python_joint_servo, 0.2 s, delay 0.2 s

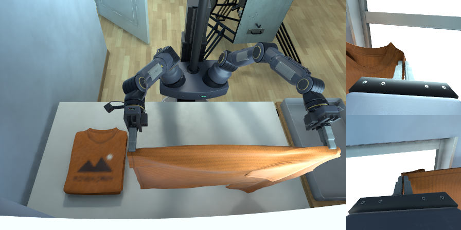R joints -21 50 -80 32 -101 -38 51, 790 -304 508, 99 1 -14, -14 -1 -99, 3. L joints -6 39 -17 31 12 29 -111, 788 322 507, 99 0 -14, 14 0 99, 6. Torso joints 417. Base. Camera 1074 -209 1132, -54 4 -84, 3 100 3
right.servo_j([-0.371, 0.868, -1.390, 0.556, -1.759, -0.664, 0.895])
right.gripper.move(0.003)
left.servo_j([-0.104, 0.686, -0.288, 0.533, 0.205, 0.500, -1.934])
left.gripper.move(0.006)
torso.move(0.417)
base.move(0.000, 0.000, 0.000)

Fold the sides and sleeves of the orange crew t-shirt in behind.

right.servo_j([-0.257, 0.917, -1.379, 0.376, -1.735, -0.622, 0.983])
right.gripper.move(0.000)
left.servo_j([-0.069, 0.782, -0.265, 0.374, 0.221, 0.487, -1.936])
left.gripper.move(0.007)
